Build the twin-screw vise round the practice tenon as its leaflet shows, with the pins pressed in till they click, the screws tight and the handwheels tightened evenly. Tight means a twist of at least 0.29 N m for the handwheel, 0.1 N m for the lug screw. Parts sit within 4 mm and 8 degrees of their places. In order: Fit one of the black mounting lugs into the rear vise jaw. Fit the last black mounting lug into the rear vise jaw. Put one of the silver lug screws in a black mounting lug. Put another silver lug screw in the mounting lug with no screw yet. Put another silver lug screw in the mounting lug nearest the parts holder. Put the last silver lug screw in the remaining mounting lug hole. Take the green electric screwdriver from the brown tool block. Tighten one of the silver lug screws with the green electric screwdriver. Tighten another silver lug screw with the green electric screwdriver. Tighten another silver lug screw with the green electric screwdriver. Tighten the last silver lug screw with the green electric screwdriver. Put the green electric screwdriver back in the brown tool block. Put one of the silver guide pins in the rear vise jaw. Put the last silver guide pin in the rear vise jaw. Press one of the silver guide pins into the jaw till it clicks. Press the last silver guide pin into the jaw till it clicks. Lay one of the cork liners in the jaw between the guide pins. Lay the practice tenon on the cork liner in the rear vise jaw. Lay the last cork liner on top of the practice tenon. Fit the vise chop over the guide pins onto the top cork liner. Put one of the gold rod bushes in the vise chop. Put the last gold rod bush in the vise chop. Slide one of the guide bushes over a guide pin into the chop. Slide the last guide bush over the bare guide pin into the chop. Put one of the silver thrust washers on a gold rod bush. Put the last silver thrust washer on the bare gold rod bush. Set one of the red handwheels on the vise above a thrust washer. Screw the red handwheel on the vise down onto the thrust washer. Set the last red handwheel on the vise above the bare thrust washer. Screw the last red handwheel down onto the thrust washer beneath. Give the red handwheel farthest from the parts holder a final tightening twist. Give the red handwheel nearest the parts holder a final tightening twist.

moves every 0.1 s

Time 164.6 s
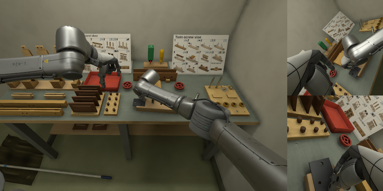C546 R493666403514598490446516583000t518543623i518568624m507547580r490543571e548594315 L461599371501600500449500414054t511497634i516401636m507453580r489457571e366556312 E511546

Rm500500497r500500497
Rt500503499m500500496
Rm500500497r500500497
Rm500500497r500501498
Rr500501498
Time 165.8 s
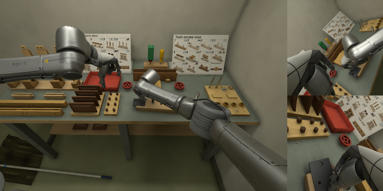C546 R493666403514598490447516583000t518543622i518567624m507547574r490544566e548594315 L461599371501600500449500414054t511497634i516401636m507453580r489457571e366556312 E511546

hold
Rt500501500r500500499
Rt500501500i500499500
Rt500501501i500499501m500500506r500499506
Rt500501501i500497501r500499506
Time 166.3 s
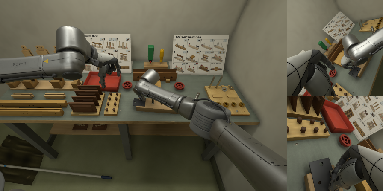C546 R493666403514598490446516583000t519545622i519563623m507547577r490543569e549594315 L461599371501600500449500414054t511497634i516401636m507453580r489457571e366556312 E511546

R501498498i500497501
Rt500499500i500496500
R501495498i500495500
R501490498t499496500i500499500
R501483498t499493500i500504500
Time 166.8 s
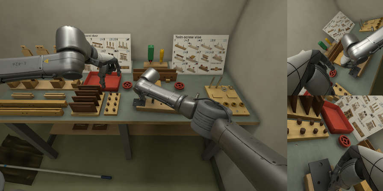C546 R493664403514598490446516583000t518543623i519559624m507547580r490543571e550594315 L461599371501600500449500414054t511497634i516401636m507453580r489457571e366556312 E511546

R501479498t499491500i499508500
R501479498t499491500i499509500
R501482498
R501489498
hold
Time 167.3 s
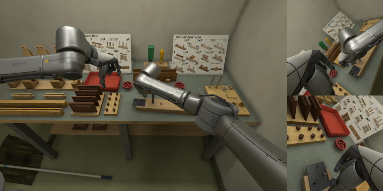C546 R493656403514598490446516583008t517533622i518569624m507547580r490543571e553592317 L461599371501600500449500414054t511497634i516401636m507453580r489457571e366556312 E511546

R501498498
hold
R501497498
R501491498
R501483498
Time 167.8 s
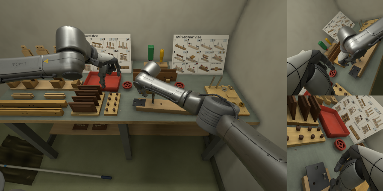C546 R494654403514598490446516583008t517533622i518569624m507547580r490543571e554591317 L461599371501600500449500414054t511497634i516401636m507453580r489457571e366556312 E511546

R501475498
R501473498
R501476499
R500482498
R501489498
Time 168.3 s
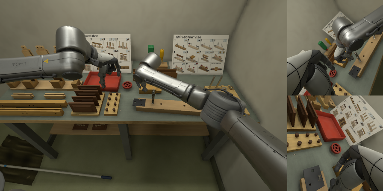C546 R493643402514599490446516583008t517533622i518569624m507547580r490543571e557587319 L461599371501600500449500414054t511497634i516401636m507453580r489457571e366556312 E511546

hold
hold
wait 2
B499500501
B492504510
B478511526
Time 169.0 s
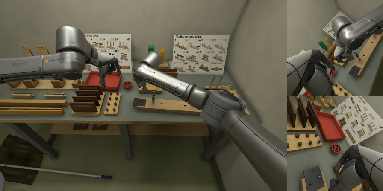C546 R493643402514598490446516583008t517533622i518569624m507547580r490543571e556587318 L461599371501600500449500414054t511497634i516401636m507453580r489457571e365556310 E511546

B464517542
B454521554
B451522558
B454521553
B465516541
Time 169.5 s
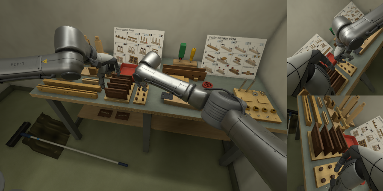C546 R494642402515598490446516583008t517533622i518569624m507547580r490543571e559587320 L461598371501600500449501414054t511497634i516401636m507453580r489457571e368555313 E511546

B480509524
B490506514
R505502503 B486511520
B474521535
B462529549
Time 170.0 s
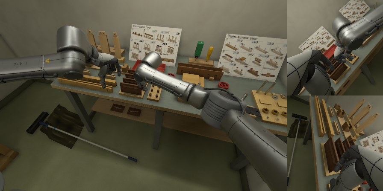C547 R492644401513599489446516583008t517533622i518569624m507547580r490543571e553586316 L459599370499600499449499414054t511497634i516401636m507453580r489457571e362555309 E511546

B457533557
B458532556
B465527547
B477517530
hold
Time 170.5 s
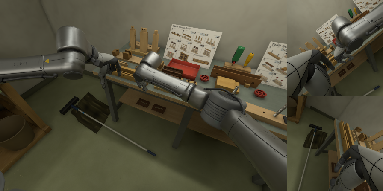C546 R495642403515598490447516583008t517533622i518569624m507547580r490543571e559587320 L462598371501600500449501414054t511497634i516401636m507453580r489457571e369556313 E511546

hold
hold
hold
hold
hold
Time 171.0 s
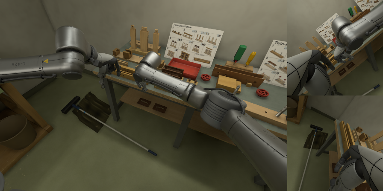C546 R493643402514598490446516583008t517533622i518569624m507547580r490543571e557587318 L460599370501600500449500414054t511497634i516401636m507453580r489457571e366555311 E511546

hold
hold
hold
hold
R505499501503501501500
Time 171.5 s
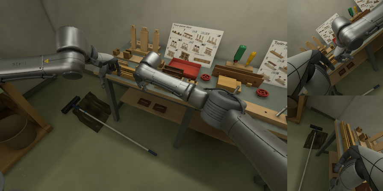C546 R493643402514598490446516583008t517533622i518569624m507547580r490543571e557587318 L461599371500600500449500414054t511497634i516401636m507453580r489457571e366556312 E511546

R510500506507501502500
R518503512510502503500
R521504515513502505500
R526505518515503506500
R528505518517503506500
